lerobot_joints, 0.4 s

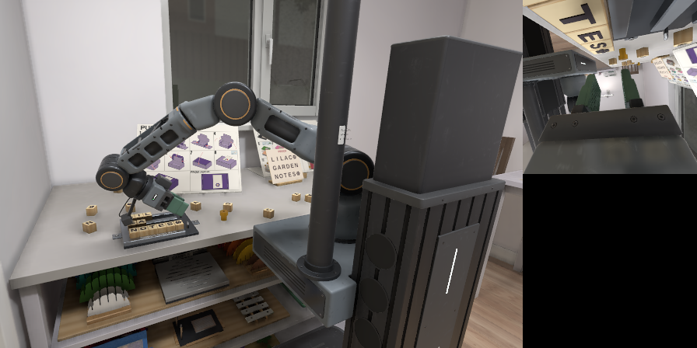R joints -64 55 72 -21 104 -22, 307 361 822, 0 -81 -59, 100 1 -1, 35. Torso joints 388. Base. Camera -454 525 1119, 85 -47 -26, -48 -88 3
{"j1.pos": -64.4, "j2.pos": 54.8, "j3.pos": 71.7, "j4.pos": -21.3, "j5.pos": 103.5, "j6.pos": -21.6, "grip.pos": 38, "t1.pos": 388.3, "forward.pos": 0.0, "left.pos": 0.0, "turn_left.pos": 0.0}

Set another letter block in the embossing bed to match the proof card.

{"j1.pos": -56.9, "j2.pos": 45.5, "j3.pos": 83.8, "j4.pos": -20.1, "j5.pos": 85.4, "j6.pos": -32.9, "grip.pos": 38, "t1.pos": 388.2, "forward.pos": 0.0, "left.pos": 0.0, "turn_left.pos": 0.0}
